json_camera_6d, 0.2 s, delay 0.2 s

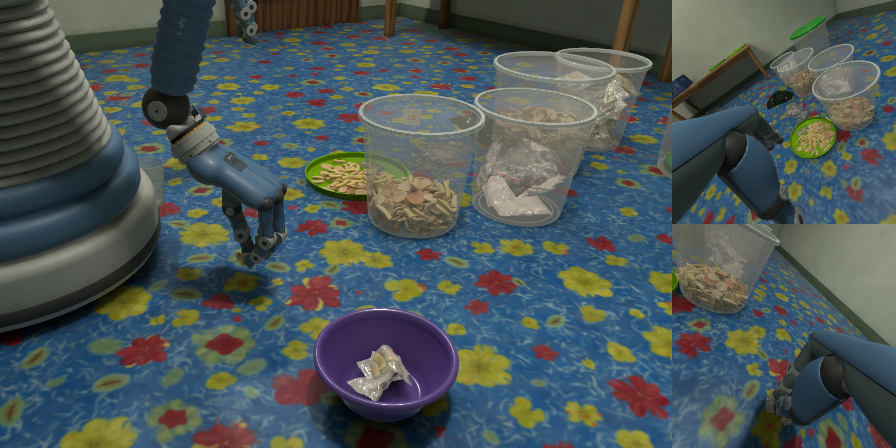R -159 41 1128, -2 87 49, 97 14 -20, 0, tips 26 59 199, 37 80 200, 7 83 199, -22 81 194. L -277 -422 1296, -2 87 49, -82 27 -50, 154, tips 26 17 196, 37 -167 198, 7 -168 200, -22 -169 194. Camera 679, 1 -87 -49
{"right": {"position": [-0.159, 0.041, 1.128], "rotation": [0.245, -0.473, 0.846, 0.969, 0.137, -0.204], "gripper": 0.000, "thumb": [0.026, 0.059, 0.199], "index": [0.037, 0.080, 0.200], "middle": [0.007, 0.083, 0.199], "ring": [-0.022, 0.081, 0.194]}, "left": {"position": [-0.277, -0.422, 1.296], "rotation": [0.570, 0.413, -0.710, -0.821, 0.268, -0.503], "gripper": 0.154, "thumb": [0.026, 0.017, 0.196], "index": [0.037, -0.167, 0.198], "middle": [0.007, -0.168, 0.200], "ring": [-0.022, -0.169, 0.194]}}

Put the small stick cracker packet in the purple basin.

{"right": {"position": [-0.138, 0.043, 1.101], "rotation": [0.254, -0.472, 0.844, 0.967, 0.142, -0.211], "gripper": 0.000, "thumb": [0.027, 0.072, 0.195], "index": [0.037, 0.075, 0.198], "middle": [0.007, 0.082, 0.198], "ring": [-0.022, 0.082, 0.194]}, "left": {"position": [-0.277, -0.422, 1.296], "rotation": [0.570, 0.412, -0.711, -0.821, 0.269, -0.503], "gripper": 0.154, "thumb": [0.026, 0.017, 0.196], "index": [0.037, -0.167, 0.198], "middle": [0.007, -0.168, 0.200], "ring": [-0.022, -0.169, 0.194]}}
